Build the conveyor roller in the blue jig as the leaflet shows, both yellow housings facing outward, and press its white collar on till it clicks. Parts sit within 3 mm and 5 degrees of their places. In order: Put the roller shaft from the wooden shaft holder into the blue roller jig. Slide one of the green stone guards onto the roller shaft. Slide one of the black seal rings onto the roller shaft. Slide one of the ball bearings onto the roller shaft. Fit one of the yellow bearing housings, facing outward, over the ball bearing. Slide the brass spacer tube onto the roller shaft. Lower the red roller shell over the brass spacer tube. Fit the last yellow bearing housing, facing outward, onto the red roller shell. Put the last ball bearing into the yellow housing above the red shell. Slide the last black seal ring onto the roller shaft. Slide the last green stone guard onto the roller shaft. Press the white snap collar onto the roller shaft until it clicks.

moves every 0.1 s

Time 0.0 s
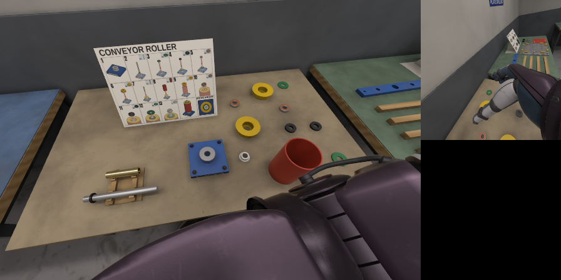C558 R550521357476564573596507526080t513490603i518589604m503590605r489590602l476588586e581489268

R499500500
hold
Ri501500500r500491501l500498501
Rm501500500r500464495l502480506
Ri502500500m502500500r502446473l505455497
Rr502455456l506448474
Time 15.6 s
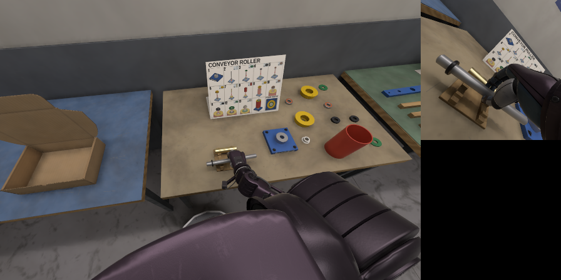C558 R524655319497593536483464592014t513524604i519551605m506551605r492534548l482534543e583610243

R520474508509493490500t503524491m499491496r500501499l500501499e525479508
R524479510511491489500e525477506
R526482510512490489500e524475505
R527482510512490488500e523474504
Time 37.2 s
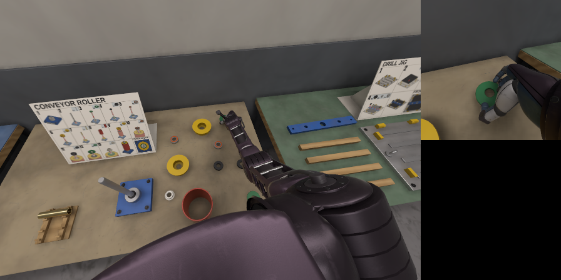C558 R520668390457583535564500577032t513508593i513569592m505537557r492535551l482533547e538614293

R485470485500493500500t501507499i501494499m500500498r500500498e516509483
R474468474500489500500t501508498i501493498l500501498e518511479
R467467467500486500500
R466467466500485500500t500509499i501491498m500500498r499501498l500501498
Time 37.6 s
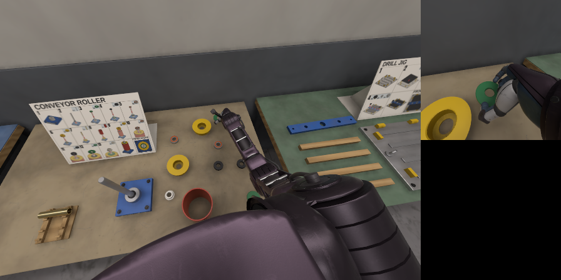C558 R511657381453583530553500585032t514508592i513570592m505537556r492535549l482534545e544618284

R466467467500484501500
R465467467500484501500
R465468466500485500500m500501499r500501499l500501499
R465467466500485500500
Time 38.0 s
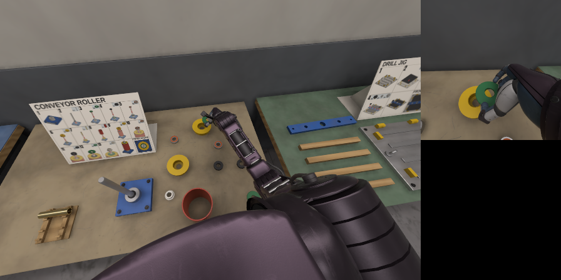C558 R495641365447583518531499595032t513508593i513569592m505537554r491536548l482535543e547620279

R466467466499484500500e505498502
R466467467499484500500e502497506
R465466467500484501500e497497507
R464467467500484501500e492498508
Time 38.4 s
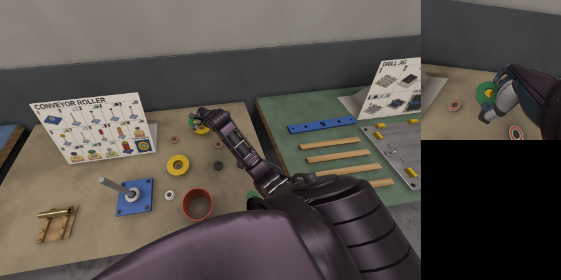C558 R483629352445583507512499599033t513508593i513569592m505538553r491536547l481535543e547620280

R464467467499485500500e490496513
R464466467499485500500e497489524
R464466468500484500500e511474542
R465466467500484500500e517459556
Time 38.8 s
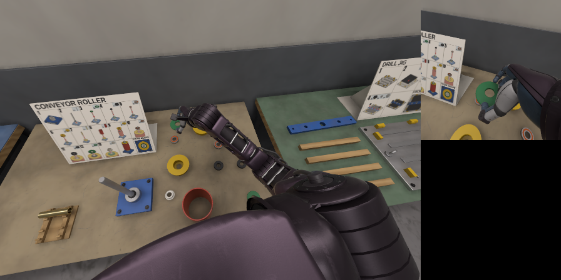C558 R466614336445583493487499599033t513508593i513569592m505538553r491536547l481535543e547615290

R466467467499485500500e510452558
R466467467499485500500e497452551
R465468466499484500500e485456542
R464469465499484500500e477460534
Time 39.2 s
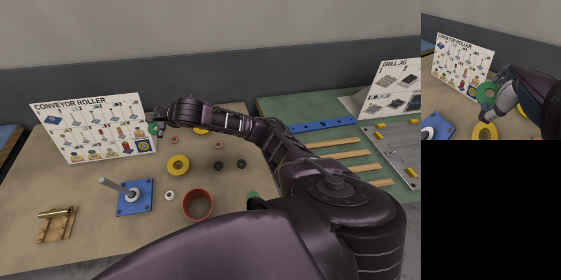C558 R452601322448583481466500594033t513508593i513569592m505538553r491536547l481535543e546596311

R463474463499484501500e471462527
R462481460499483501500e469463522
R461491458500483500500e468465518
R461499457500483500500e465468512
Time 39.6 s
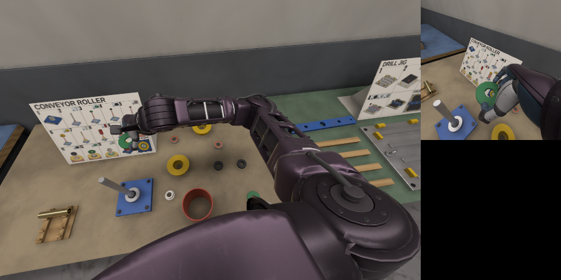C558 R439595307453583471447500585033t513508593i513569592m505538553r491536547l481535543e533581321

R462507457500484500500e465475507
R463512456500484500500e463488499
R465515457499485500500e462500492
R468515461499486501500e467507489
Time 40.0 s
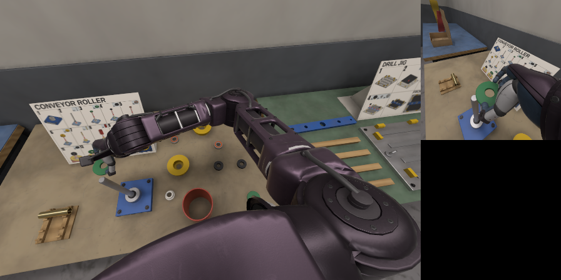C558 R424599289461583460429501571033t513508593i513569592m505538553r491536547l481535543e517576321

R478518474500490501500
R488520487
R496514496
hold
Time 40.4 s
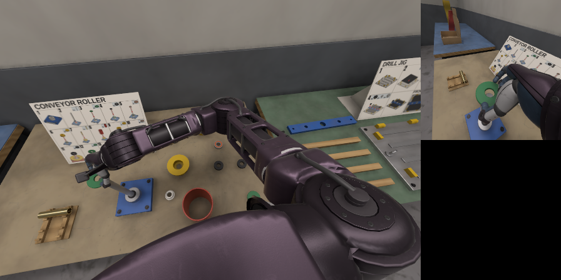C558 R418606282464583457423500564033t513508593i513569592m505538553r491536547l481535543e512580317

hold
hold
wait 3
R499504499501499498500t501509498i501492499m500500499
R498508499502499497500
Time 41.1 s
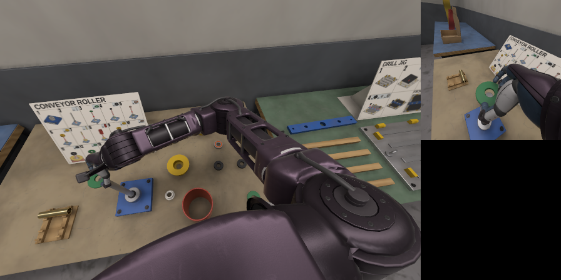C558 R418607282465583457423501564033t513508593i513569592m505538553r491536547l481535543e512580317

R498510499
R499510499501500499500
R500513498
R500519499
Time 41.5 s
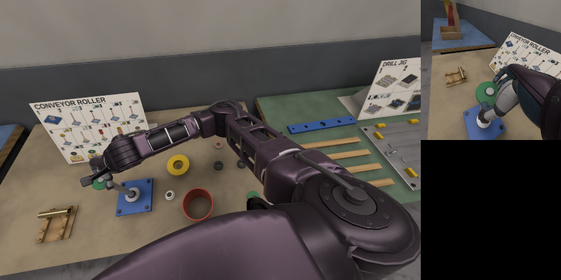C558 R418613282467585458423501563032t514509592i513570592m505538552r491536547l481535543e511582316

R500529499
R500537499e505517492
R500541499
R500542499
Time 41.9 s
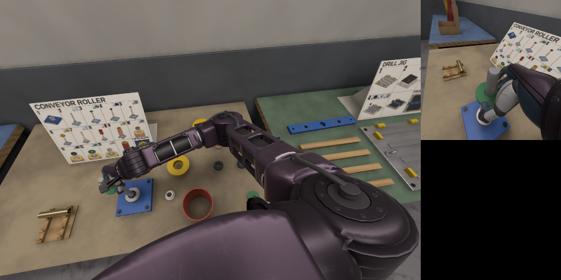C558 R418626282467585458423501564032t514509592i513570592m505538552r491536547l481535543e513589313

R500543499
R500542499
R500543499e502517486
R500542499
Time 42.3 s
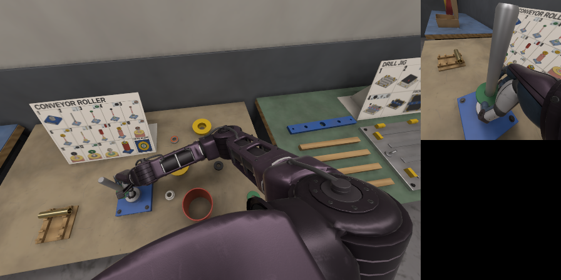C558 R418647282467585458423501563032t514509592i513570593m505538552r491536547l481535543e514598307

R499537499
R499531499
R500523499
R500516500
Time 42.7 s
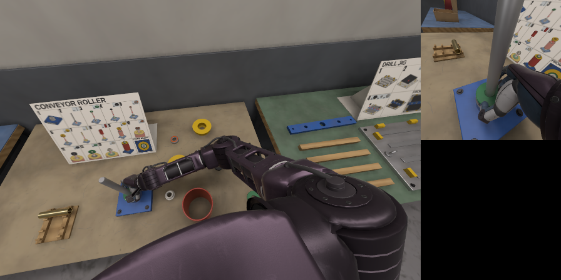C558 R418659282467585458423501564032t514509592i513570593m505538552r491536547l481535543e514603301

R500508500
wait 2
Rt499508499
Rt500507502i500494503m500500501
Rt499501508i499505510m500499503r500499501
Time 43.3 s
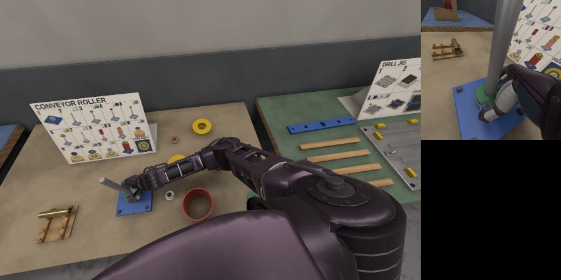C558 R418660282467585458423501564032t514509593i513569593m505538552r491536547l481535543e514604300

Rt498492511i499515511m500499506l501499502
R499502499t495483509i499523506m500499507r500499504
Rt498482504i501513502m500499506r500498507l500499503
Rt501488500m500500505l500498505
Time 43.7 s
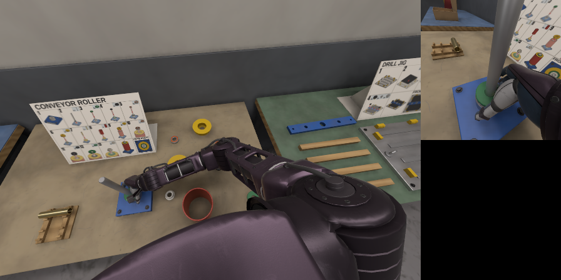C558 R418660282467585458423501564057t511493604i512590603m505536560r492534552l482534546e514604300

Rt502495499i501499501
Rr500500502
Rt500499500
Rt500501500i500499500l500500501
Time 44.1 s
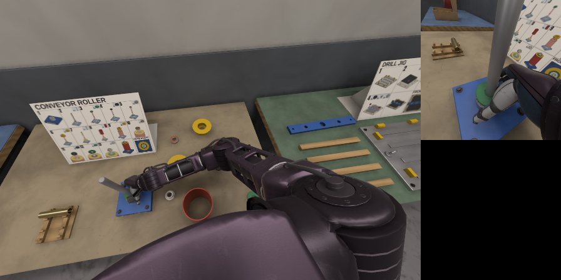C558 R418660282467585458423501564060t513490603i513589604m505536563r492534555l482533549e514604300

R502493503t500509501i500488501
R507483508t500512501i500489501
R516476516500501500500t500511501i500492501e518486521
R527475523500504500500t500503502i500494501l501500500e530485523
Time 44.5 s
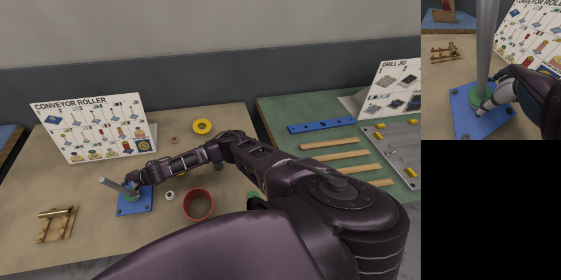C558 R423653287466585459424501565043t513501606i513578605m505536563r492534556l482533550e518601305

R539481524500509500500t500515502i501480500m500500498r500500498l501500499e543494515
R549492520500514501500t500497498i500499500m500500499r501500500l501500500e553506502
R554501516500517501500m499500500r500500501
R555504515500518501500t500492498m500500501r500500501l500500501
